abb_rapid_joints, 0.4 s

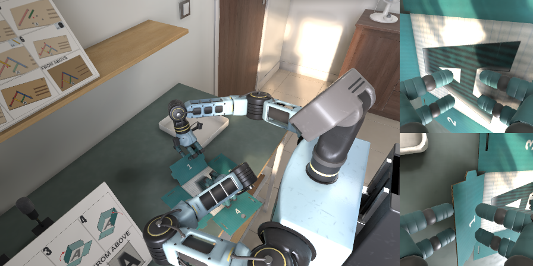R joints 75 28 -74 72 -91 102 60, 502 -142 848, -28 8 -96, -92 27 29, 23, tips 19 -21 108, 19 18 107, -19 18 107, -19 -22 109. L joints 72 8 -99 118 -141 93 -80, 355 -68 806, 50 -10 -86, -85 16 -51, 28, tips 19 22 109, 19 -22 109, -19 -22 109, -19 22 109. Torso joints 618. Base. Camera 82 463 1658, 39 -63 -67, -86 -50 -3
T_ROB_R: MoveAbsJ [74.9,28.3,-74.4,72.5,-90.5,102.3,60.3], vmax, fine, tool0;
T_ROB_R: g_MoveTo 23.1;
T_ROB_R: Set_thumb [18.6,-21.4,108.2];
T_ROB_R: Set_index [18.6,17.9,107.2];
T_ROB_R: Set_middle [-18.6,18.4,107.4];
T_ROB_R: Set_ring [-18.6,-21.7,108.5];
T_ROB_L: MoveAbsJ [72.0,8.1,-99.3,117.7,-141.4,93.3,-79.9], vmax, fine, tool0;
T_ROB_L: g_MoveTo 28.2;
T_ROB_L: Set_thumb [18.6,22.2,109.0];
T_ROB_L: Set_index [18.6,-22.2,108.8];
T_ROB_L: Set_middle [-18.6,-22.2,108.8];
T_ROB_L: Set_ring [-18.6,21.9,108.8];
Set_torso [618.1];
Set_base [0.0,0.0,0.0];

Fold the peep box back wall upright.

T_ROB_R: MoveAbsJ [75.6,25.3,-75.3,62.4,-91.7,101.8,53.1], vmax, fine, tool0;
T_ROB_R: g_MoveTo 24.8;
T_ROB_R: Set_thumb [18.6,-22.2,108.7];
T_ROB_R: Set_index [18.6,22.8,108.8];
T_ROB_R: Set_middle [-18.6,22.9,109.0];
T_ROB_R: Set_ring [-18.6,-22.4,108.4];
T_ROB_L: MoveAbsJ [71.7,7.9,-100.4,117.0,-142.7,92.8,-79.6], vmax, fine, tool0;
T_ROB_L: g_MoveTo 33.0;
T_ROB_L: Set_thumb [18.6,27.3,112.6];
T_ROB_L: Set_index [18.6,-22.5,109.0];
T_ROB_L: Set_middle [-18.6,-22.5,109.0];
T_ROB_L: Set_ring [-18.6,30.0,113.7];
Set_base [-0.1,0.0,0.0];
